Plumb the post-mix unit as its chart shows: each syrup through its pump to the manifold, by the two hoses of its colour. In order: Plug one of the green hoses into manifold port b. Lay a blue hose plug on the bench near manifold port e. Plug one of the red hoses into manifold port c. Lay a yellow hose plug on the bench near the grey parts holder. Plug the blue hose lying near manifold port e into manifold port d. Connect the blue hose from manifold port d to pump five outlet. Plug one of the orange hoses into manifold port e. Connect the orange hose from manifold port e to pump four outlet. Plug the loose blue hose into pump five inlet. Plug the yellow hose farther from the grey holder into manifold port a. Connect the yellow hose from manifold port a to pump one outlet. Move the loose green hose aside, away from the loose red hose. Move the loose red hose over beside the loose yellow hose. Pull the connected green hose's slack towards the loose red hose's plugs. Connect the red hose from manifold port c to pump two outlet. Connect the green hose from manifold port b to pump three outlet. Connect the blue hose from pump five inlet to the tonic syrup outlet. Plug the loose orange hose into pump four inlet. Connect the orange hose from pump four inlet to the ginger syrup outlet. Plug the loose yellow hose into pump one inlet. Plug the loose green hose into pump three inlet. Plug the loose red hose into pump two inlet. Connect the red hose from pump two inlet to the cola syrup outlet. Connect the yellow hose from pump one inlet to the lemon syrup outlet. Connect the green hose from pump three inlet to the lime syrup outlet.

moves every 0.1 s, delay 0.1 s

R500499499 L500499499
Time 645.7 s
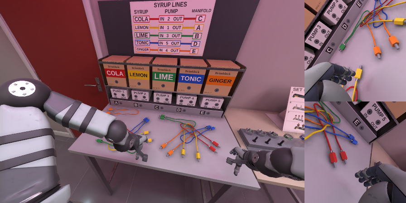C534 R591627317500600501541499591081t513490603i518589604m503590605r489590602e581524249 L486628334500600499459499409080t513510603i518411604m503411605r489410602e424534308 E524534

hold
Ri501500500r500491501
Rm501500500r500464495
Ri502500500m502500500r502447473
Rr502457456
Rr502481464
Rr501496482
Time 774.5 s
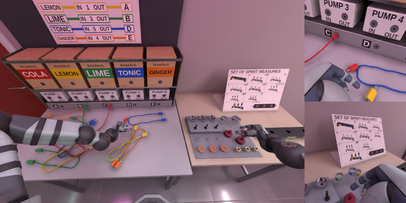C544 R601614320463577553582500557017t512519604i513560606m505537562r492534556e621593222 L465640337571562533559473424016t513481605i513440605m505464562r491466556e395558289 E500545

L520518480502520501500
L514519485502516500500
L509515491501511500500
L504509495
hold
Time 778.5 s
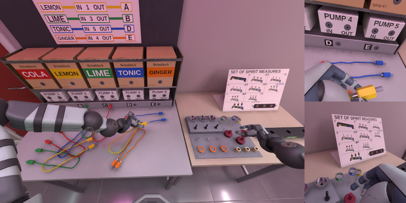C544 R601614319463577553582500557017t512519604i513560606m505537562r492534556e621593221 L485624335580559504532463413005t510473604i514448605m506463553r491465548e402548291 E500545

L503449495492501489500t505484495i501516494e485486477
L503449495492501490500t505483494i499516493e489487479
L503449495492501490500t506479492i501519492
L504448495491500490500t506476491i503521491
L504449494491500490500t506472488i505524488
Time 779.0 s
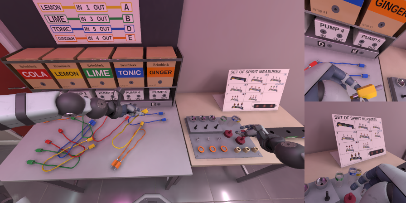C544 R601614320463577553582500557017t512519604i513560606m505537562r492534556e621593222 L487596332590543495522444420005t511474604i513449605m506463553r491464547e395540279 E500545

L504449494491500491500t505471487i505525488
L503449494490500491500t505472487
L503449494490500491500t505471487i505526488
L504449494490499492500
L504449494490499493500t506473488
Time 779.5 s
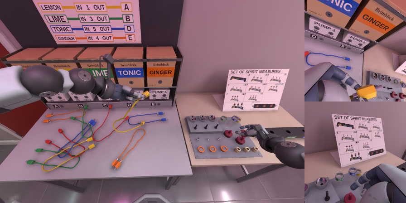C544 R601614320463577553582500557017t512519604i513560606m505537562r492534556e621593222 L490568330596526490512428432005t510473604i513449605m506463553r491464547e393534271 E500545

L504449494490499493500t506475490i504524489
L503455495491498494500t506478492i504521491
L502467495493499496500t506480493i503519492
L501479496496500497500t505482494i503517494
Lt505483494i503515494
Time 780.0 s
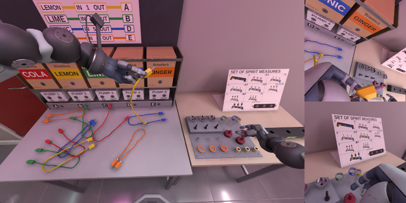C544 R601614320463577553582500557017t512519604i513560606m505537562r492534556e621593222 L492545327598515489506417445005t510473604i514449605m506463553r491464547e396529268 E500545

L499498499
Li502516494
Lt505478492i503521491
Lt506472488i505527487
Lt506471487i506528486
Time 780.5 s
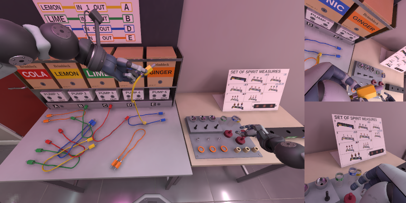C544 R601614320463577553582500557017t512519604i513560606m505537562r492534556e621593222 L492544327598514489505416445005t510473604i513448605m506463553r491464547e396528268 E500545

hold
hold
Lt506473488i505526487
Lt506474489i505525488
Lt506476490i504523489
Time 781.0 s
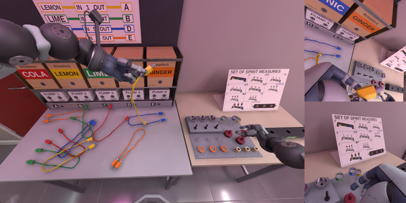C544 R601614320463577553582500557017t512519604i513560606m505537562r492534556e621593222 L492544327598514489505416445005t509473604i513449605m506463553r491464547e396528268 E500545

Lt507477491i504523490
Li503522490
hold
L502498497t506478491
L509496493502500500500
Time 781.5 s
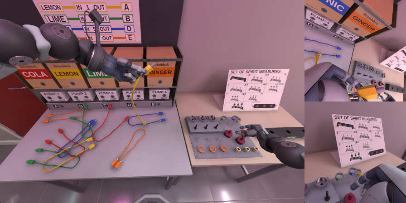C544 R601614320463577553582500557017t512519604i513560606m505537562r492534556e621593222 L492544327598514489505416445004t510473604i516449605m506463553r491464547e396528268 E500545

L517494488503501500500t507477491
L523493485504502501500t508476490i501524489
L525491484505502501500t509475490i501524488
L526491483505502501500
L525491483505502500500t509476490i504523489e513492504
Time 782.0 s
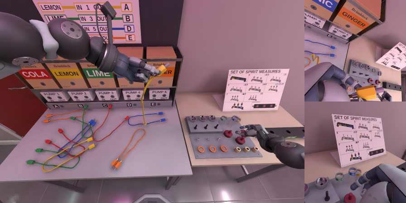C544 R601614320463577553582500557017t512519604i513560606m505537562r492534556e621593222 L503541321598515487505420440004t509473604i514449605m506463553r491464547e400525268 E500545

L525491484505502500500t508476490i504522490
L525492484505502500500t506477491i504521491
L527493483505503500500
L527501482507504501500t504477491
L525514484509504503500
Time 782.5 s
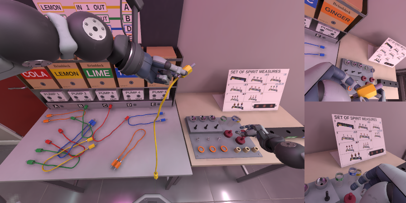C544 R601614320464577553582500557017t512519604i513560606m505537562r492534556e621593222 L518537312597517484502427432005t512473604i513449605m506463553r491464547e408519269 E500545

L520527488510505504500
L511538493510506505500
L503546497510506506500
L500549499510505506500
L500548499510504506500
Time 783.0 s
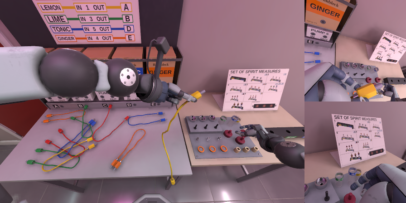C544 R601614320463577553582500557017t512519604i513560606m505537562r492534556e621593222 L525556308593530479500441419005t512473604i513449605m506463553r491464547e415517273 E500545

L501548498510504507500
L501549497510504507500
L501548498509504507500t503477491
L501548498509504507500e518512523
L501548498510504507500e521514524
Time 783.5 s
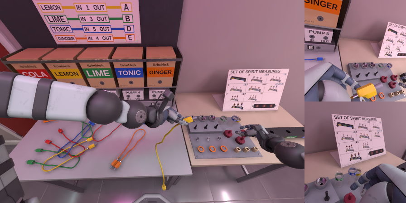C544 R601614320463577553582500557017t512519604i513560606m505537562r492534556e621593222 L526583308587545478500456410005t512473604i513449605m506463553r491464547e422520281 E500545

L500548499510503506500e525514523
L500548498509503507500e527515523
L501547497508503507500
L501546497508502506500
L501545498507501506500
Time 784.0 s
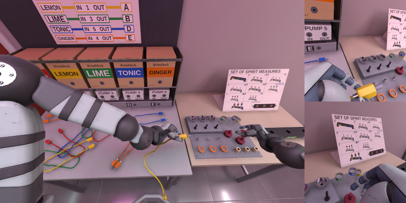C544 R601614320463577553582500557017t512519604i513560606m505537562r492534556e621593222 L527610307579558482498472404005t511473604i513449605m506463553r491464547e435528293 E500545

L501545498505501506500
L501544498504501505500
L501544497504501505500
L501543497504501506500t503477491
L501544497504501506500
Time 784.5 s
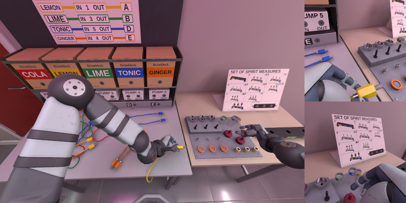C544 R601614319463577553582500557017t512519604i513560606m505537562r492534556e621593222 L528635306572568486499481402005t511473604i513449605m506463553r491464547e450543303 E500545

L500539498504501505500
L500529498503501504500
L499518498502500502500
L499508499
hold
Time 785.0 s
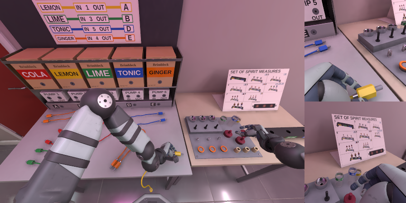C544 R601614319463577553582500557017t512519604i513560606m505537562r492534556e621593222 L528651306567573489499486401005t510473604i513449605m506463553r491464547e459557306 E500545

hold
hold
Lt503478491
hold
hold
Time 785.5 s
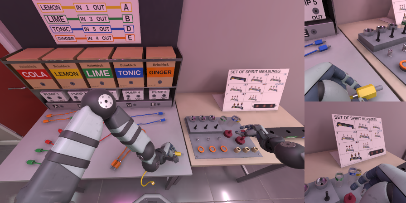C544 R601614320463577553582500557017t512519604i513560606m505537562r492534556e621593222 L528651306567573489499486401005t510473604i513449605m506463553r491464547e460557306 E500545

Lt504477491i504522490
Lt504476490i504523489
hold
hold
Lt506474489i504524489
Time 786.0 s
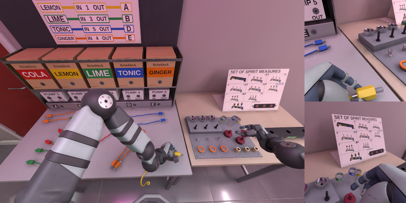C544 R601614320463577553582500557017t512519604i513560606m505537562r492534556e621593222 L528651306567573489499486401005t508473604i514449605m506463553r491464547e460557306 E500545

Lt507473488i504525488
hold
Lt508473488
hold
hold
